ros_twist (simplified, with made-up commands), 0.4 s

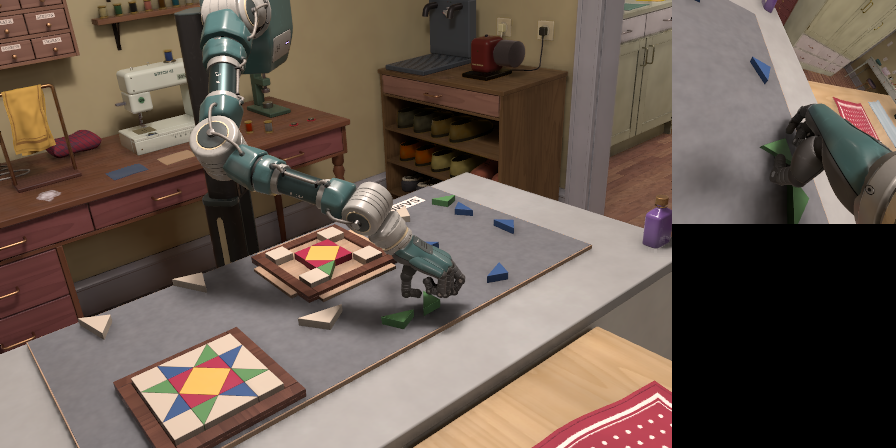R 515 -499 26, 0 0 -100, 99 12 0, 22, tips 17 22 107, 17 73 108, 7 44 74, -10 40 66, -21 39 60. Base. Camera 631 -1502 664, -25 87 -42, 97 23 -9

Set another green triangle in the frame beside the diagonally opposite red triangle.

twist: {linear: {x: -0.002, y: -0.001, z: -0.012}, angular: {x: 0.00, y: 0.00, z: 0.00}}
gripper: {position: 0.022}
thumb: {thumb_x: 0.000, thumb_y: 0.000, thumb_z: 0.000}
index: {index_x: 0.000, index_y: 0.000, index_z: 0.000}
middle: {middle_x: 0.000, middle_y: 0.000, middle_z: 0.000}
ring: {ring_x: 0.000, ring_y: 0.000, ring_z: 0.000}
little: {little_x: 0.000, little_y: 0.000, little_z: 0.000}
cmd_vel: {linear: {x: 0.000, y: 0.000}, angular: {z: 0.000}}
